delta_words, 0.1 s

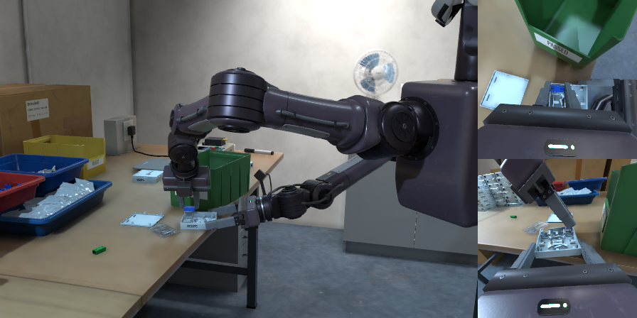R -65 415 1175, -98 22 2, 2 0 100, 85. L -125 383 1204, 1 84 54, 100 0 -2, 27. Camera 428, 0 21 98, 100 -1 0

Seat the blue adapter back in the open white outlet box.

R right 0 tipaway 0 close 6 L left 1 down 3 tipaway 0 close 10
